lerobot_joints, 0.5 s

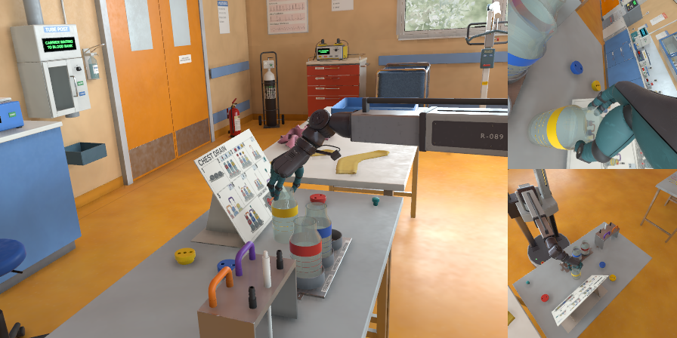R joints 2 88 165 35 -63 -90, 782 63 912, 33 -10 -94, 32 95 1, 54, tips 15 11 122, 24 82 123, 6 79 123, -8 31 78, -19 32 71. Torso joints 627. Base. Camera 120 1106 1374, 56 -77 -30, -82 -57 -6
{"j1.pos": 2.4, "j2.pos": 88.0, "j3.pos": 164.9, "j4.pos": 35.0, "j5.pos": -62.7, "j6.pos": -90.2, "grip.pos": 59, "thumb_x.pos": 15.1, "thumb_y.pos": 10.9, "thumb_z.pos": 122.1, "index_x.pos": 23.8, "index_y.pos": 81.5, "index_z.pos": 123.3, "middle_x.pos": 6.5, "middle_y.pos": 79.2, "middle_z.pos": 123.1, "ring_x.pos": -8.5, "ring_y.pos": 30.9, "ring_z.pos": 78.0, "little_x.pos": -18.5, "little_y.pos": 31.9, "little_z.pos": 70.5, "t1.pos": 627.2, "forward.pos": 0.0, "left.pos": 0.0, "turn_left.pos": 0.0}

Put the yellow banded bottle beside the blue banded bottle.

{"j1.pos": 2.7, "j2.pos": 91.0, "j3.pos": 154.3, "j4.pos": 34.1, "j5.pos": -64.8, "j6.pos": -88.9, "grip.pos": 37, "thumb_x.pos": 17.1, "thumb_y.pos": 36.9, "thumb_z.pos": 117.0, "index_x.pos": 22.5, "index_y.pos": 69.5, "index_z.pos": 122.5, "middle_x.pos": 5.5, "middle_y.pos": 64.5, "middle_z.pos": 119.6, "ring_x.pos": -8.3, "ring_y.pos": 29.1, "ring_z.pos": 71.1, "little_x.pos": -15.9, "little_y.pos": 30.2, "little_z.pos": 63.0, "t1.pos": 627.3, "forward.pos": 0.0, "left.pos": 0.0, "turn_left.pos": 0.0}
